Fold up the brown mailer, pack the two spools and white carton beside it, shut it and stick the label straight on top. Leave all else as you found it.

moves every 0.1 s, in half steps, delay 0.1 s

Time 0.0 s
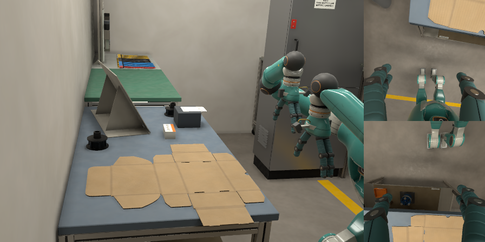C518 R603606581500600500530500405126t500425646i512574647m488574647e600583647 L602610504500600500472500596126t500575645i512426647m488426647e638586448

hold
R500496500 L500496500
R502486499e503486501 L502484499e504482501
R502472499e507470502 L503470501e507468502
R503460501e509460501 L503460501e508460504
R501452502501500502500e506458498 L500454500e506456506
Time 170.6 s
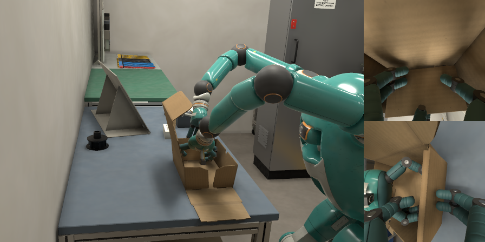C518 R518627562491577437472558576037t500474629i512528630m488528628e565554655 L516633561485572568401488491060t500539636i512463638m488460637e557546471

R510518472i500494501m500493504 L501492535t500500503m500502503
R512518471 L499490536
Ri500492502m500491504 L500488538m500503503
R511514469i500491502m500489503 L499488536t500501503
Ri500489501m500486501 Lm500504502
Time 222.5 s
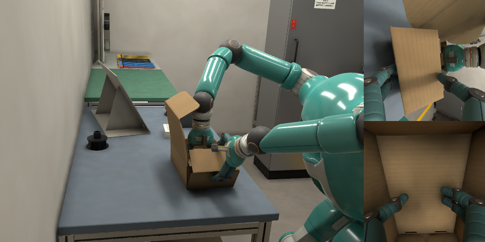C518 R522639540503600496596498528063t500460641i512539642m488541643e547544604 L532615512464555576503420559076t500534639i512440646m488441647e597554415

Rt500498500i500499502 L516496465524506509500i500534501m500530501e555548470
L518496457522508510500e553532477
Rt500496501 L517496448523510512500e551522482
L520498437525510513500i500531500m500525500
Rt500495502 L521498428523508512500
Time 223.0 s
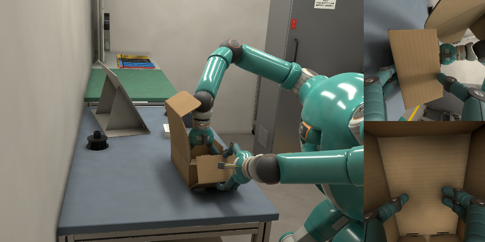C518 R523639540504600495596498529064t500460641i512541642m488542642e547544604 L536616501465535587509409540071t500533639i512442648m488446648e610566408

Rm500499501 L522500424520508510500m500522499
Rt500495502i500498503 L515506441514506506500t500485494i500518498m500517498
Rt500495501 L501510470508504499500t500499495i500508497m500510497
Rt500494501i500499503 L495510491505502496500t500502493
L494512496506500492500t500502493
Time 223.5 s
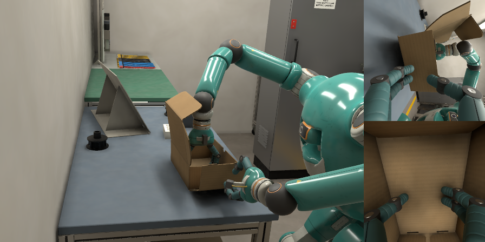C518 R523639540503600495596498528064t500460642i512540643m488541643e547544604 L540616486468521592515405526025t500513629i512472646m488470646e618566406

L494510496506500492500t500521505i500486496m500488496
Rt500494500i500500502 L492510496504500492500t500516505i500494486m500495485
L492510496504500492500t500512504i500497486m500498486
L494510496504500492500i500505489m500505489
Ri500500502 L494510496504500492500i500501496m500501496
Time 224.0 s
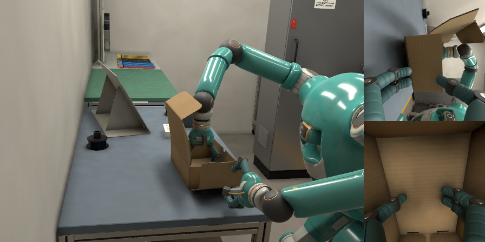C518 R523639540504600495596498528067t500456642i512540643m488541643e547544604 L539618485469518593508403522042t500529630i512469633m488469633e616569406

Lt500499500i500504499m500502499
Rt500498500 Lt500499503i500505498m500506498
Lt500495502i500512496m500512496
R498502501500500500500t500498501i500501503 Lt500485492i500515494m500516494
Rt500499501 Lt500485490
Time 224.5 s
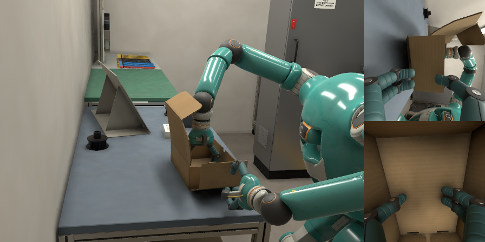C518 R523639540504600496596497528067t500456641i512540643m488541643e547544604 L538619485470518594506402521031t500526631i512478628m488478628e616570406

Li500507498m500507498
Rt500501500i500501500 Lt500495498i500502500m500502500
Rt500501500 Lt500498501
R498508501t500502500 L500504500502500499500t500515507i500486505m500486505
R499516503i500501500 L499510498508502498500
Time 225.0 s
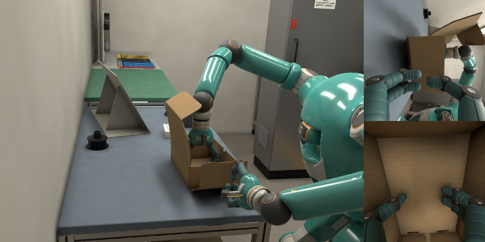C518 R523639540504600496596497528068t500456642i512541644m488541643e547544604 L538619485470518594506402521008t500512623i512487625m488487626e616570406

R499522504499498503500t500502499i500501500 L499514496510504497500
R499524504498498501500t500502499 L499512496506502498500i500495502
Rt500502499i500500501
Rt500503500 Lt500501501
Rt500503500m500501500
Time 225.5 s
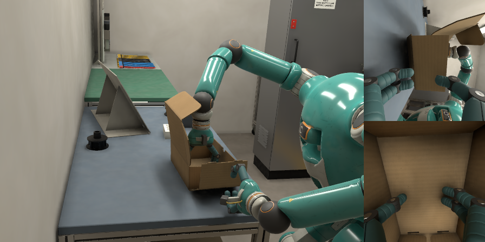C518 R522639540503600495596498529068t500457641i512542642m488541643e547545604 L539621484471514595505401516037t500528629i512473631m488474630e615573406

L494500508
R499524504t500503500i500499502 L486500530
R499526504 L480500550499500498500
R499528504t500503500 L478500557
Ri500498503 L478498557
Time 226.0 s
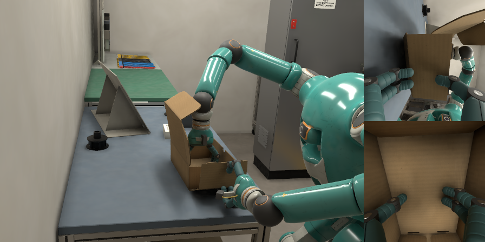C518 R522639540503600495596499529068t500457641i512543641m488541642e547545604 L536620492472514595504401516037t500528630i512473631m488473630e612576406

R501530504t500503500 L478494557498500501500
Ri500497503 L478492557494498500500
Rt500504500 L480490557487498500500
Ri500497504m500500501 L482486556481498500500
Rt500504501 L483488552475498500500
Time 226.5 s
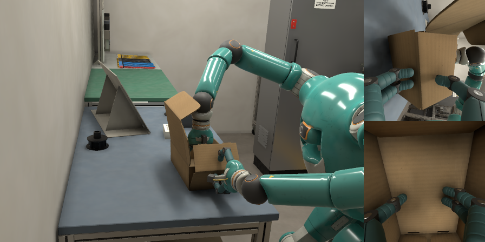C518 R522639540503600495596499529068t500457641i512543641m488541642e547545604 L532618508471521593504403523037t500528630i512474631m488473630e604580409

Ri500496504 L486492542470496499500
L489498525468494498500
L494502513468494498500
Ri500495503 L493504511469496495500m500500501e469422529
L493506511471496495500
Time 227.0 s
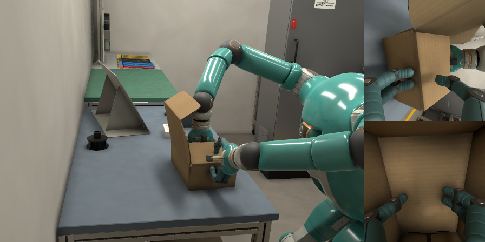C518 R522639540503600495596498529067t500458642i512543643m488541643e547545604 L530618515467546582501413550038t500528630i512473630m488473630e594564414

L494508513471496495500
Rm500499500 L494508513471496495500e463402560
Ri500494503 L495510512471494495500m500500502e463400575
Rt500504500 L495512512470494493500
L495514512468494493500t500499499
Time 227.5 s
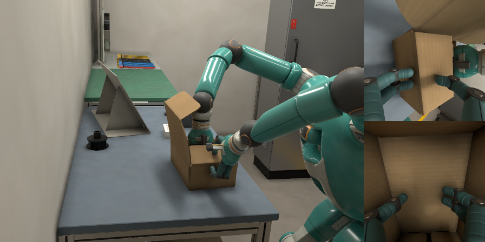C518 R522639540503600496596498529067t500458642i512542643m488541643e547545604 L529619516466568565495430571038t500528630i512473630m488473630e586539428

L494512508471494495500i500501501m500501502e476422596
Ri500493503 L492510507475494495500i500502501e484462562
Rm500500499 L491512505479494494500
Ri500493502 L491510505482496495500i500502500e486480542
L491510505489498497500t500500501m500502500e490490526
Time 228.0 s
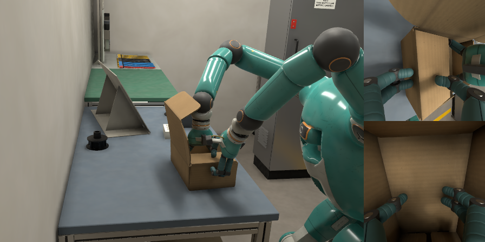C518 R522639540504600496596498529066t500458642i512542643m488540643e547545604 L529621517466583545488449585037t500527629i512473631m488472632e581522448

Rt500504499i500493502 L493508504
Lt500501501
Ri500493502 Li500502500m500503499
R499530504 L495506504497500499500t500501501
L493510504484496497500e486498523
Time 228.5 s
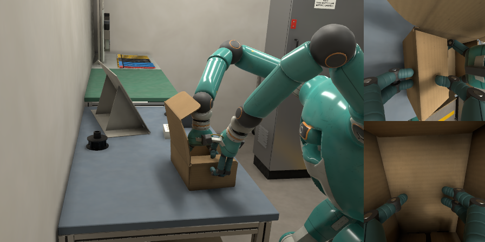C518 R523639540504600496596498529066t500458641i512542642m488541642e547545604 L529621517466584542487452587037t500527629i512473631m488472632e581520451

L491516505471492495500m500503499e477502535
Ri500493502 L492518507468492493500e474506536
Rt500503501 L493518504471494495500m500502499e473510534
L493518504473494494500i500502499e473512534
L492520502475492493500e470516537
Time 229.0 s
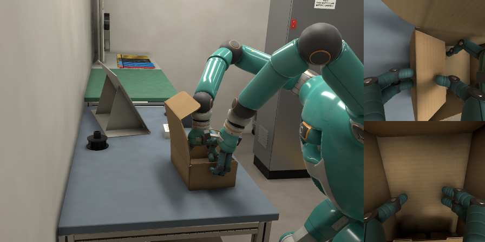C518 R522639540504600496596498529066t500458641i512542642m488541642e547545604 L528624517468593518480475595037t500528630i512474631m488474630e576520459

L494522502474492491500e469520535
Ri500492503 L494522502474492491500i500501500e467524536
L494522502474492490500e467528534
Rt500502501 L494518502476494491500t500499500e470528533
L497516503486496494500e481520521
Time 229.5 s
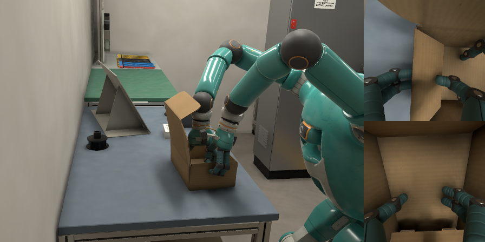C518 R523639540504600495596498529065t500458642i512542643m488541642e547545604 L527627517473596493472499596037t500528630i512474630m488474630e569524468

Ri500492502
Lm500501501
Li500501501
R499524504494498502500t500499504i500495506m500503504
R502498506484488501500t500498505 Lm500502500
R504472505470480499500i500496506 L498506501
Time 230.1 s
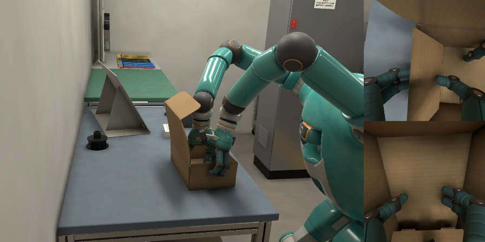C518 R523639540503600495596498529066t500458643i512541643m488541643e547545605 L527628517474596489471503596037t500528630i512473631m488473631e567526470

R504470494456484495500t500498501i500499504
R508478481451494491500t500499499i500503500 Li500501499
R511492467452498488500i500505498
R511498461457498489500i500505497 Lm500502499
R511502463466500492500
